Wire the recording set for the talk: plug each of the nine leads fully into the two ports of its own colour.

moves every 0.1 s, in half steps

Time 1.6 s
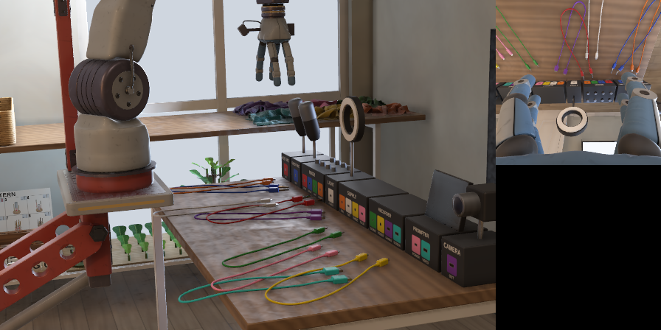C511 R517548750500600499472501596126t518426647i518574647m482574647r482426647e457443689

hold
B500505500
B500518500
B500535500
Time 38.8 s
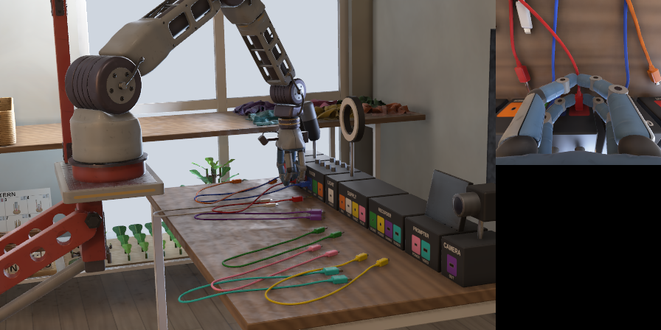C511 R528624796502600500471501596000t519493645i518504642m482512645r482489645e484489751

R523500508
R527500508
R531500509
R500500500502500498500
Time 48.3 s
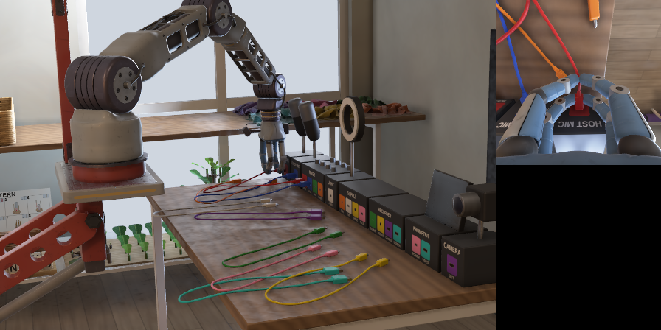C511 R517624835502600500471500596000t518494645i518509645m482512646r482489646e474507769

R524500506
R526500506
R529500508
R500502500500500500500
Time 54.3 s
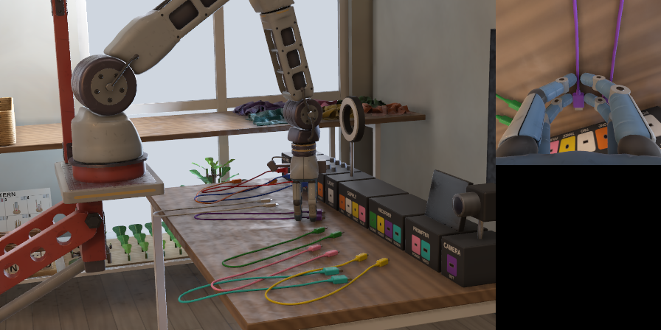C511 R532629725501600500511500599004t518491647i518511647m482517647r482483647e501477714

Rt500506500i500495500
R500506502500500500500t500506500i500495500
Rt500506500i500494500
Rt500507499i500493499
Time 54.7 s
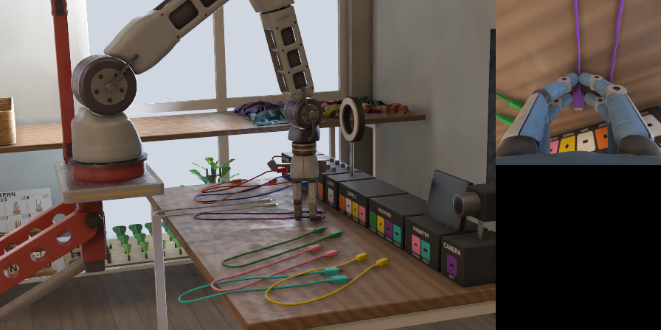C511 R532629725500600500511500599000t518493648i518509648m482517647r482482647e501477714

Ri500492499
Rt500512495i500486494m500488496r500512496
Rt500527484i500465478m500467483r500534483
Rt500539471i500451457m500452465r500548465
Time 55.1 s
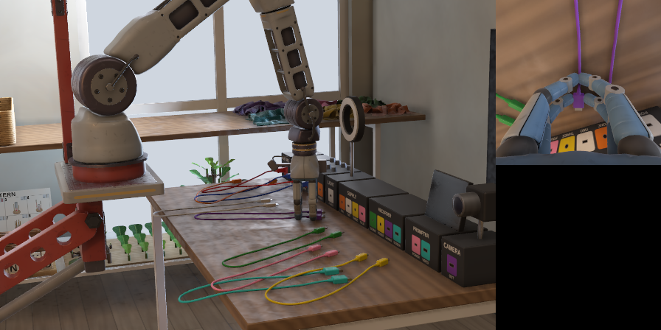C511 R532629725500600500511500599000t518496647i518506647m482515646r482485647e501477714

Rt500540468i500449451m500449459r500551459
Rt500538469
Ri500451453r500549460
hold
hold
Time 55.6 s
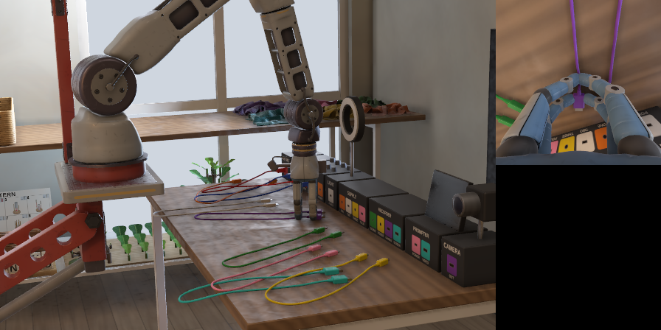C511 R532629725500600500511500599000t519497647i518506647m482515646r482486646e501477714

R500488496
R503470490
R513458465500496500500
R527462436500490500500
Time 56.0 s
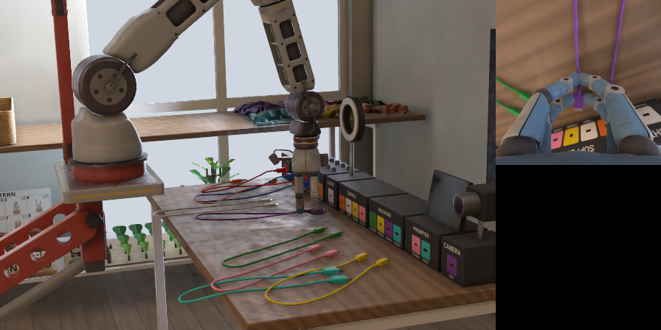C511 R533625723500600500510500599000t519496647i518505647m482515646r482486646e499474711

R538476409500484500500
R544490397500478500500
R547498391500474500500
R545500389498472500500
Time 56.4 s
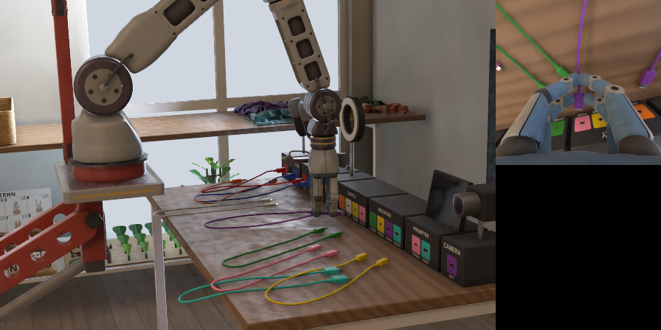C511 R541622703500600501496499600000t519496647i518505647m482515646r482486646e501472697

R547500389498472498500
R545500391498474500500
R545500397500476500500
R542502407500478500500
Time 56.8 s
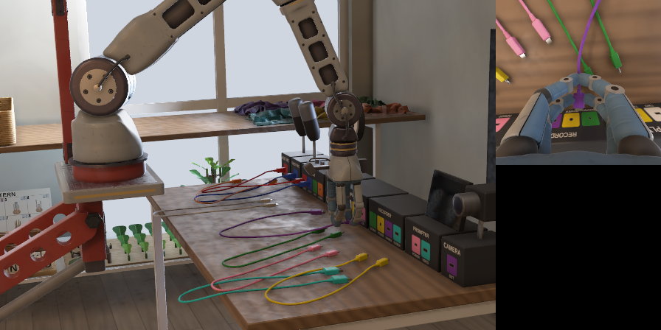C511 R550621681500600501478499598000t518496647i518505647m482515646r482486646e505475682

R536504423
R529504438
R520508457
R514512475498500500500
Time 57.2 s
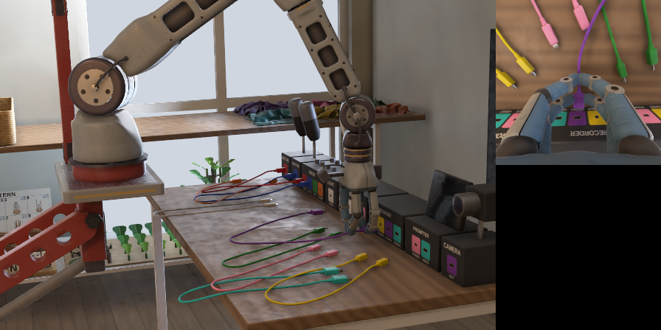C511 R557623667500600501473499596000t518496647i518505647m482515646r482486646e507479674

R513508491
R512504499
R512500503
R510500503
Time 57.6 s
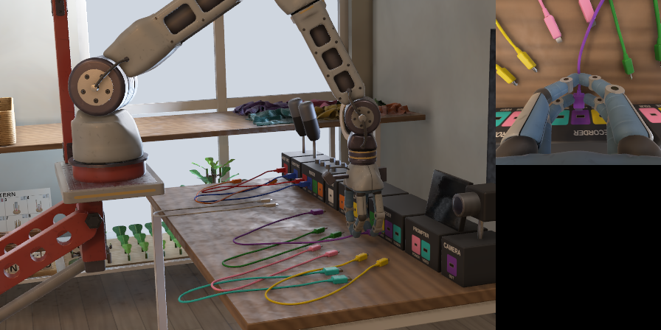C511 R559624667500600500473500596000t518496647i518505647m482515646r482486646e508481673

R506500502
R504500502
hold
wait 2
R502500500500498500500
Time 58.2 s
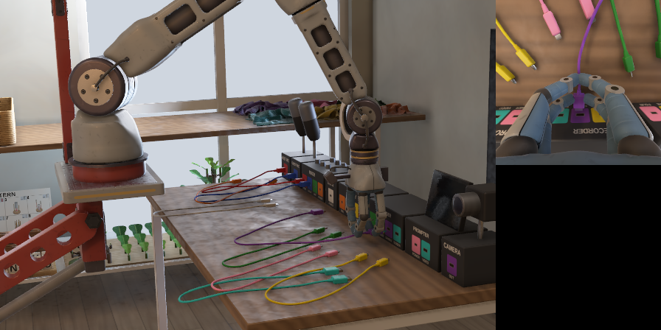C511 R560624667500600500473500596000t518496647i518505647m482515646r482486646e508481674

R504498502500496500500
R506498502500494500500
R508498505
R508500503500496500500
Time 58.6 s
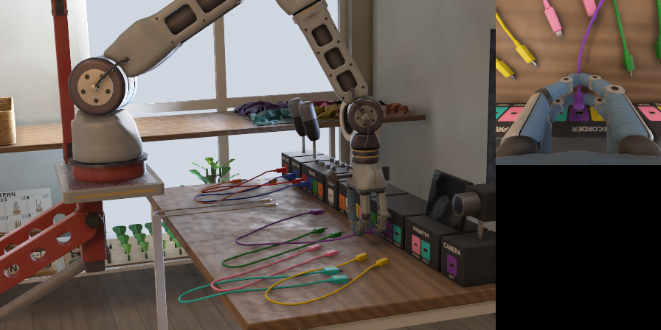C511 R561623668500600500470500595000t518496647i518505647m482515646r482486646e509481674

R510500503
R510500503
R512500505
R512500505
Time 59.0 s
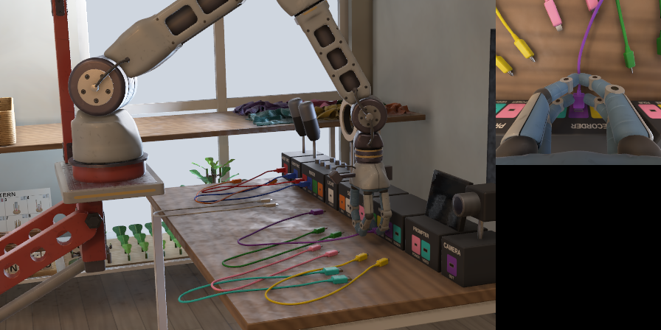C511 R562623668500600500469500595000t518496647i518505647m482515646r482486646e509482674

R514500505
R518498505
R520498506
R522500506
